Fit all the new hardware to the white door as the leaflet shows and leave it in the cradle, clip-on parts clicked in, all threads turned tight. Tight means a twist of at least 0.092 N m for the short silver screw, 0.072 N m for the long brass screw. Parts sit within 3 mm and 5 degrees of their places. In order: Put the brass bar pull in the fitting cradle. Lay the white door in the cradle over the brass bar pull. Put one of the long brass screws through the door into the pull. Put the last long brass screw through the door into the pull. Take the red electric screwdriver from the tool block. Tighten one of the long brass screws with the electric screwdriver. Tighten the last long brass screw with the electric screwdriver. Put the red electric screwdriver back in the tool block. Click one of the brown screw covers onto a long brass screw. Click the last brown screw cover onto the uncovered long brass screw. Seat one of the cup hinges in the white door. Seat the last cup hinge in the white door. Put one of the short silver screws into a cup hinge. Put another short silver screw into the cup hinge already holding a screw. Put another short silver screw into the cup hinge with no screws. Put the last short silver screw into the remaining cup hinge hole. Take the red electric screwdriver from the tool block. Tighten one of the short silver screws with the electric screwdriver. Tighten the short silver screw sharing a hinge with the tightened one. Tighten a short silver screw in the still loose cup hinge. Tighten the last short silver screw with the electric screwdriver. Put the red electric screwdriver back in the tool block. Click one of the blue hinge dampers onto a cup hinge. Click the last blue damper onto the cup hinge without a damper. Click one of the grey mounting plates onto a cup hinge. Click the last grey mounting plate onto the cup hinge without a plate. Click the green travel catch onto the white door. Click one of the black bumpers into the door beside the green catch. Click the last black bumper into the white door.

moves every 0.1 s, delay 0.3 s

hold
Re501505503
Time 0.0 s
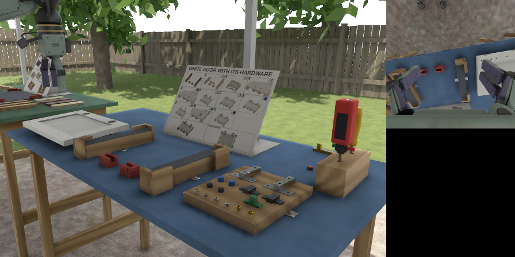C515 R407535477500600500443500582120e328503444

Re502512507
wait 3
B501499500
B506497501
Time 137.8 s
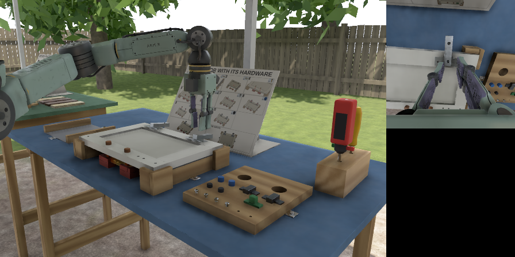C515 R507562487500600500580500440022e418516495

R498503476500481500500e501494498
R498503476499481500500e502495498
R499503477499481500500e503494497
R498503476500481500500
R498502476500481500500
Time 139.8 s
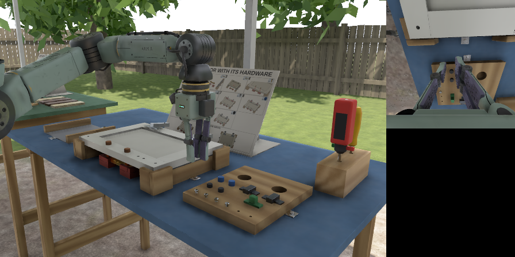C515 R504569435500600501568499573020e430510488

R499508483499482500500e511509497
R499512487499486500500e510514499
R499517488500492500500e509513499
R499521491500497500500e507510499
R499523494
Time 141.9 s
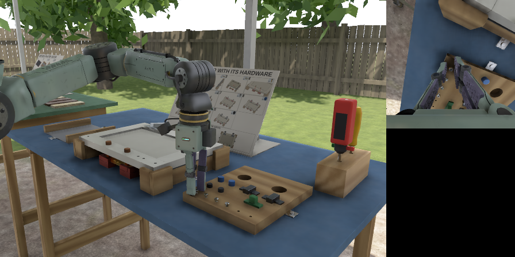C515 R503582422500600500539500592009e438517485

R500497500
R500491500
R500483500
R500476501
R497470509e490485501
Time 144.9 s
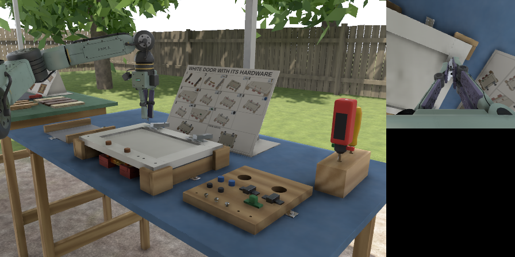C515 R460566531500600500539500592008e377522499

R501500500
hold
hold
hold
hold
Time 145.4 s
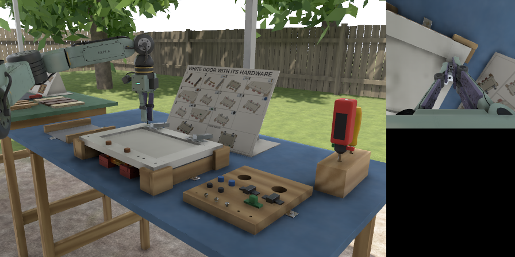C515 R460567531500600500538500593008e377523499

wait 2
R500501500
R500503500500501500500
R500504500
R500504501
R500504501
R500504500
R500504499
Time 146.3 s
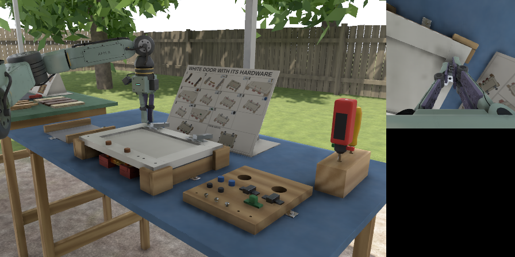C515 R460568531500600500539500592008e377523499

R500503500
hold
hold
R500500500500500500510
hold
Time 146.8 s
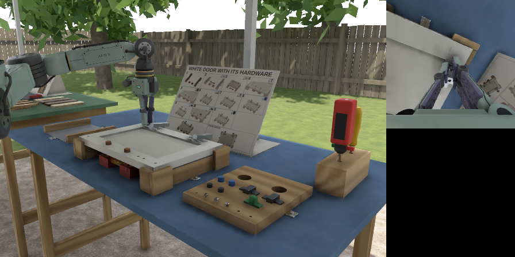C515 R460570531500600500539500592008e377524500

hold
hold
R500499500
R500492500
R501485499
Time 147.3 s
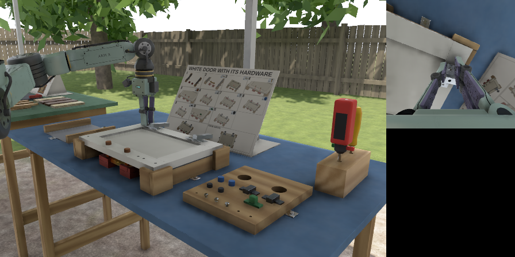C515 R460570531500600500539500592018e377524500

R504482492500501500500
R507484484500503500503e503488498
R514491469500505500500e505491499
R521499457500507500500e509498501
R524503450500509500500e513501502
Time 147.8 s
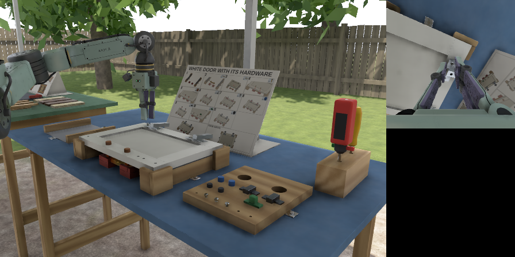C515 R462563528500600500541500591018e378521499

R524504449500509500500e515498501
R523504450500508500500e519498501
R524504449499509500500e523499501
R524503450499509500500e527498500
R524503449499509500500e530498499
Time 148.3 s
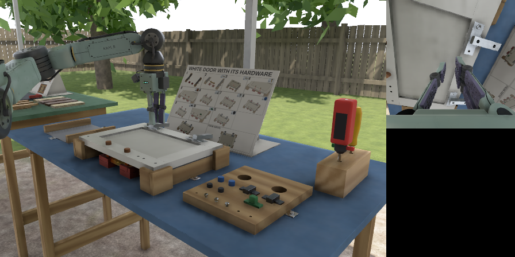C515 R474564502500600501554499584021e385519499

R524503449499509500500e532498498
R524504450500508500500e533499497
R523504450500508500500e535498495
R523503450499509500500e537499493
R524503450499509499500e538499491
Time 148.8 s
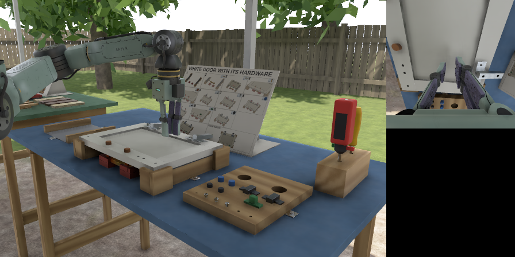C515 R487566474500600501567500574021e402518499

R524504451499508499500e540499488
R524504450500509500500e542499485
R524503449500509500500e543499482
R524503449499509499500e541499480
R524503450499509499500e541500477
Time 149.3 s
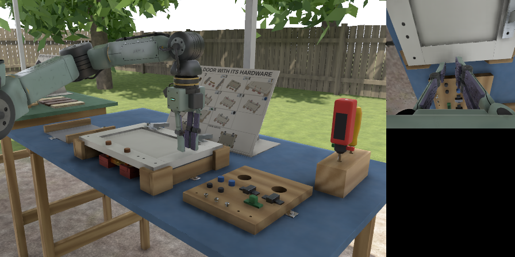C515 R500568447499600501578500562021e424517493

R524504450500509500500e541501474
R523504451500508500500e540502471
R522506452500508499500e535501471
R520509457500508499500
R515516468499506499500
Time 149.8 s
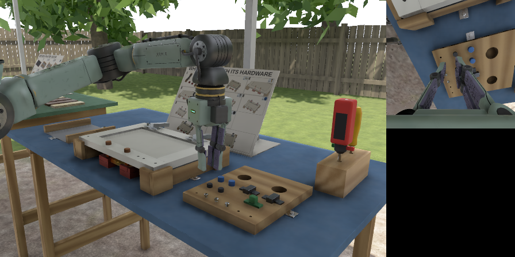C515 R515570417499600501588500547021e447517479

R509522481499503499500
R504525492
R502522497
R501513500e500504501
R500504500
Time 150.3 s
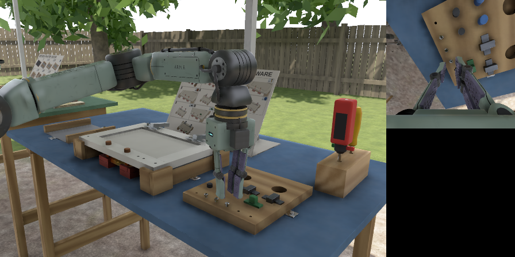C515 R521579404500600500592500540021e459522469

hold
hold
R500500501
hold
hold
hold
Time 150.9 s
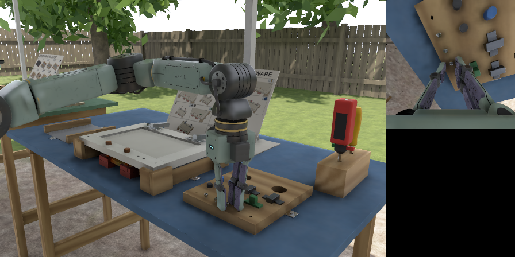C515 R521583404500600500592500540021e459523470

hold
R500500500500500500479
hold
hold
hold
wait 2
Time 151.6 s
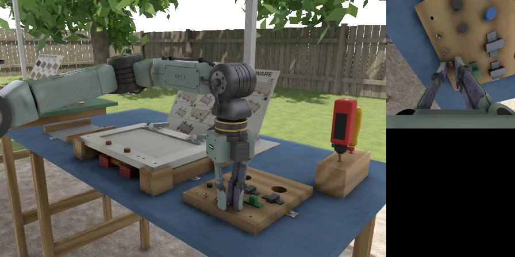C515 R521583404500600500592500540011e458523470

R500497500
R500491500
R500484500
R500477500
R497472507e494485502
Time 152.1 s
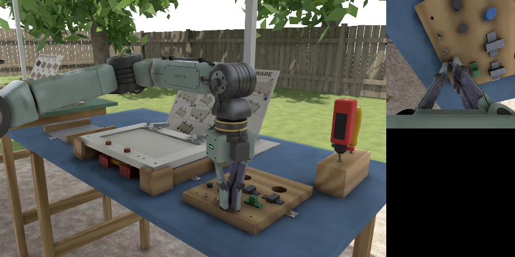C515 R521582404500600500592500540008e458522470

R492468519e486483510
R487474533e477488520
R482487542e470495527
R480498547e467502529
R480500549e465503528
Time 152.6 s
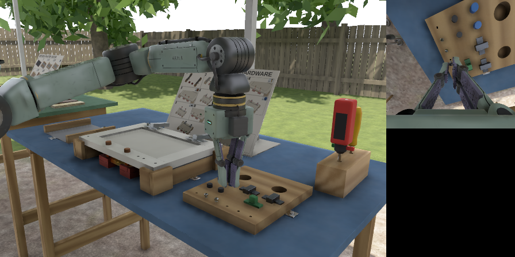C515 R519567410501600500592499540008e452516474

R480500548e465504525
R480500548e464504523
R480501547e465505520
R480500548e465506518
R480500548e466505515
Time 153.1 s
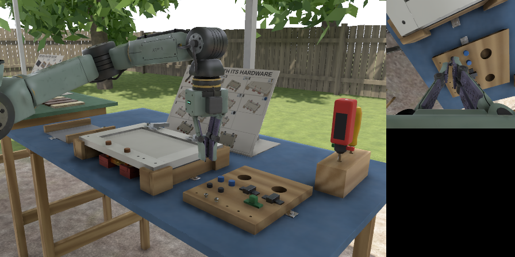C515 R507566438501600500592499540008e432517489

R480500549e465503513
R480500548e466504511
R480500547e468505509
R480500547e469505507
R480500549e469505506
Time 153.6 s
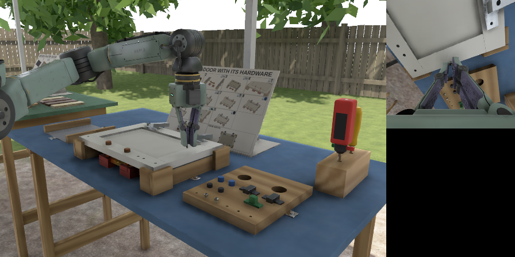C515 R496565462501600500592500540008e412520497

R480500549500501501500e471502504
R480500547e472489500
R480500547501500500500e474488499
R480500549e477496500
R480500548e482503501
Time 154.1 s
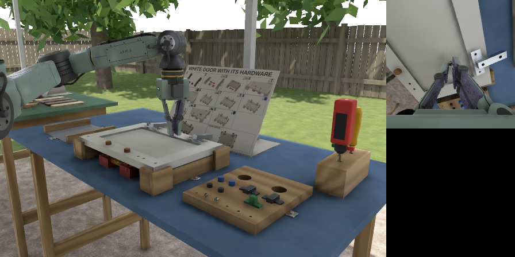C515 R485566488500600499592500539008e396521500

R480501547e485502500
R484502539
R489504527
R493504517
hold
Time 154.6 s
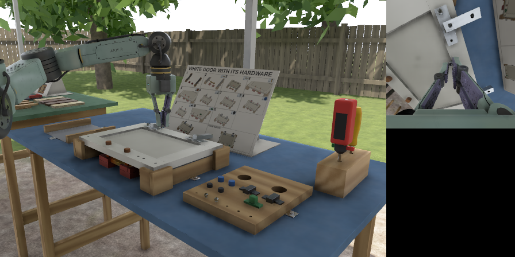C515 R474566514500600500592500539008e386521500

hold
hold
hold
hold
hold
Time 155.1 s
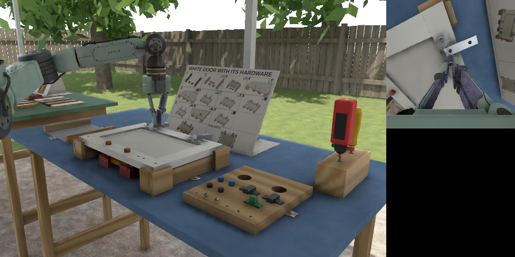C515 R472567520500600500592500539008e385522500

R500500500
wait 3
R501502500
R501503499
R500504499
R500504500
R500504501
R500504500
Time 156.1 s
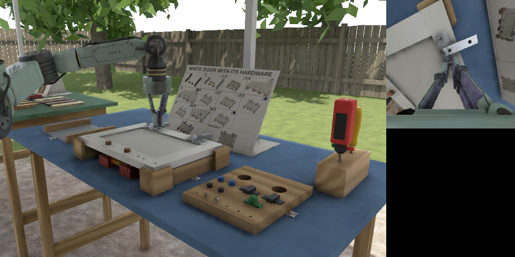C515 R472568520500600500592500539008e385522500

R500504500
hold
R500501500
hold
hold
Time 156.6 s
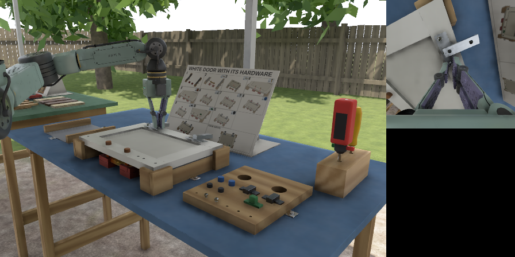C515 R472570520500600500592500539008e385524500

R500500500499500500510
hold
R500500500500500500500
hold
hold
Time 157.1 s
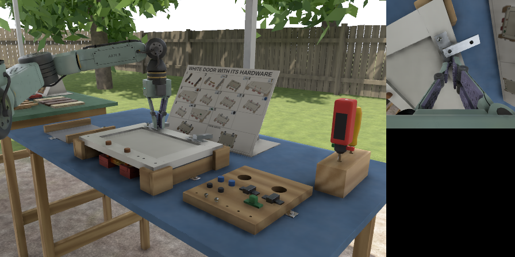C515 R472570520500600500592500539013e385524500

hold
R500496500
R500488500
R502486494500499500503
R506490483500496500500e502490498
R510496470500493500500e506492499
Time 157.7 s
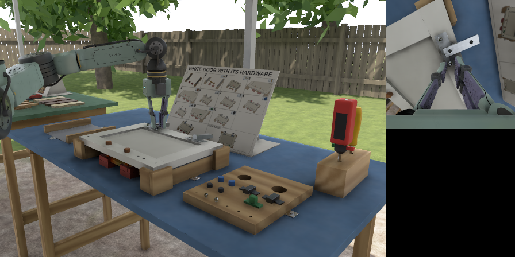C515 R472568520500600500592500539018e385523500

R514499458500491500500e508494499
R517501451500490500500e512494499
R518501449500489500500e516494499
R518501449499489500500e519495499
R518501448499489500500e522494498
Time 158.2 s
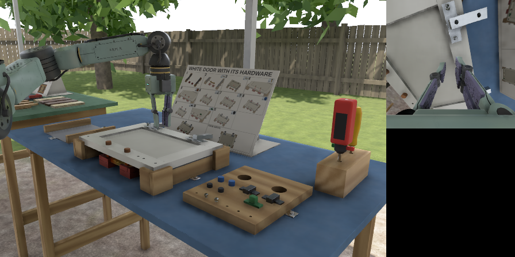C515 R478565502500600500586500551021e389519499

R517501449500489500500e525492496
R518501448500489500500e527491495
R518501448499489500500e529492494
R517501450499489500500e531492492
R518500449499489500500e533491490
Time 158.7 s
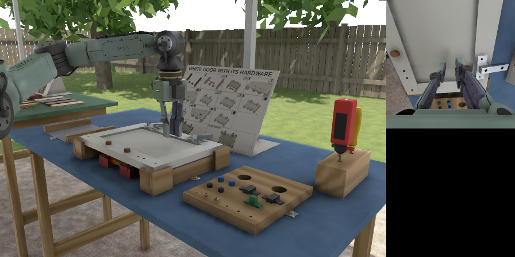C515 R488566473500600501573499568021e402514498

R519500448499489500500e536490487
R518501448500489500500e537491485
R517501449500489500500e536491483
R518501449499489499500e539501483
R518501449499489499500e541510483
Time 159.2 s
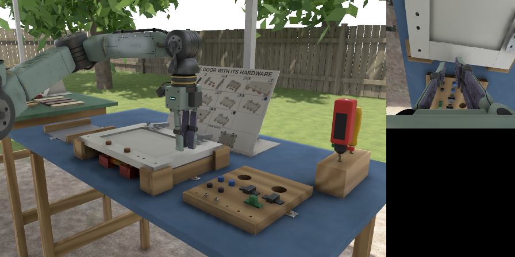C515 R498566445500600500557500582021e421509491

R516506455500490500500
R512513465500492500500
R508520476500494500500
R504524488
R502526495499500499500
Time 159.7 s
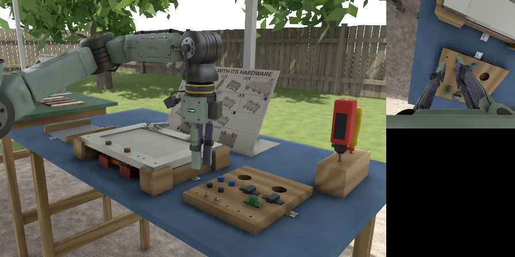C515 R507569420499600501541500591021e441511482

R500525498e501512503
R500519500e500507502
R500509501e499501501
hold
hold
